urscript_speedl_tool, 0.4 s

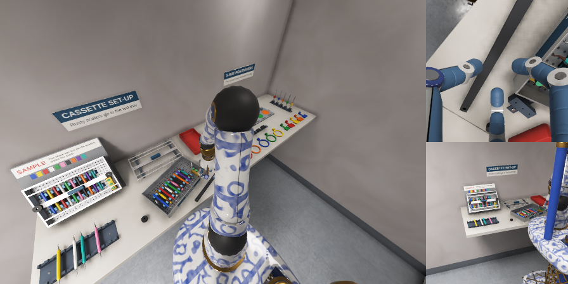R -17 673 425, 3 100 -2, -82 3 58, 40, tips 0 -28 146, 24 14 147, -24 14 147. Base. Camera 733, 0 71 71, 100 0 0

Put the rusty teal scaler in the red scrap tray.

speedl(in_tool([0.040, 0.107, -0.075, 0.24, 0.15, 1.25]), a=5)
rq_move(216)
set_thumb([0.000, 0.018, -0.002])
set_index([-0.018, -0.012, -0.003])
set_middle([0.018, -0.011, -0.004])
set_base([0.000, 0.000, 0.000])
